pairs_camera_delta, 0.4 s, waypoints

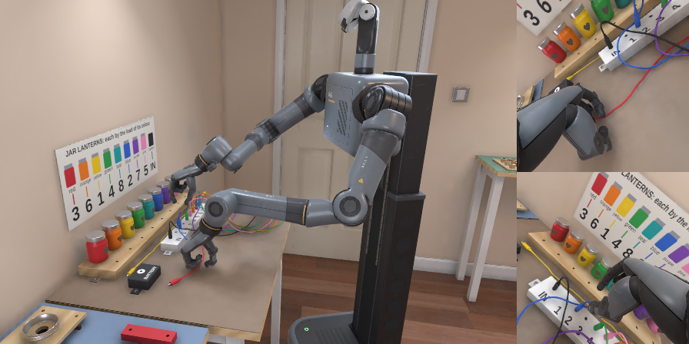R -266 94 1254, -15 95 29, -99 -15 -3, 13, tips 24 25 124, 25 66 125, 6 44 75, -13 40 66. L -167 285 1090, 19 94 28, 98 -15 -16, 6, tips 17 -30 108, 25 -62 109, 6 -44 75, -13 -40 67. Base. Camera 617, 1 -95 -31

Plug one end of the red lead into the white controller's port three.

R: position x=+0 y=+0 z=+0 grip=+1 thumb thumb_x=+0 thumb_y=+0 thumb_z=+0 index index_x=+0 index_y=+0 index_z=+0 middle middle_x=+0 middle_y=+0 middle_z=+0 ring ring_x=+0 ring_y=+0 ring_z=+0 | L: position x=-13 y=-23 z=-34 rotation rx=+0.0 ry=+0.3 rz=+0.6 thumb thumb_x=+0 thumb_y=+0 thumb_z=+0 index index_x=+0 index_y=+0 index_z=+1 middle middle_x=+0 middle_y=-1 middle_z=-1 ring ring_x=+0 ring_y=+0 ring_z=+0 | base forward=+0 left=+0 turn_left=+0.0
